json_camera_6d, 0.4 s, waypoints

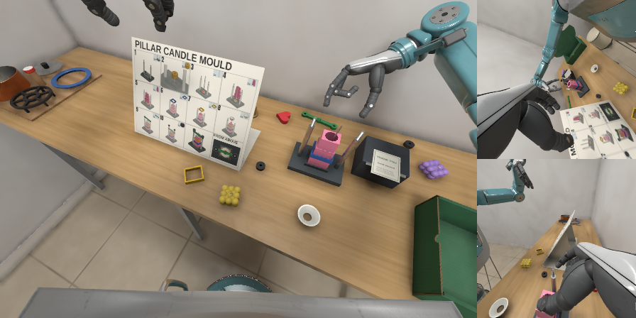R 255 -125 461, -31 91 26, -88 -38 28, 46, tips 15 5 124, 15 89 126, 6 44 74. L -141 -193 263, 4 14 99, -99 -8 6, 54, tips 15 -12 124, 21 -81 125, 4 -82 125. Base. Head 2 54. Camera 521, 0 -58 -81
{"right": {"position": [0.255, -0.125, 0.461], "rotation": [-0.358, 0.141, -0.923, -0.879, -0.384, 0.282], "gripper": 0.046, "thumb": [0.015, 0.005, 0.124], "index": [0.015, 0.089, 0.126], "middle": [0.006, 0.044, 0.074]}, "left": {"position": [-0.141, -0.193, 0.263], "rotation": [-0.090, 0.986, -0.140, -0.995, -0.083, 0.056], "gripper": 0.054, "thumb": [0.015, -0.012, 0.124], "index": [0.021, -0.081, 0.125], "middle": [0.004, -0.082, 0.125]}, "base": [0.000, 0.000, 0.000], "head": [0.028, 0.951]}

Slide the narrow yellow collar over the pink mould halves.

{"right": {"position": [0.252, -0.129, 0.452], "rotation": [-0.363, 0.138, -0.921, -0.875, -0.390, 0.286], "gripper": 0.046, "thumb": [0.015, 0.005, 0.124], "index": [0.015, 0.088, 0.126], "middle": [0.006, 0.044, 0.074]}, "left": {"position": [-0.141, -0.193, 0.263], "rotation": [-0.090, 0.986, -0.140, -0.995, -0.083, 0.056], "gripper": 0.054, "thumb": [0.015, -0.013, 0.124], "index": [0.021, -0.080, 0.125], "middle": [0.004, -0.081, 0.125]}, "base": [0.000, 0.000, 0.000], "head": [0.028, 0.951]}
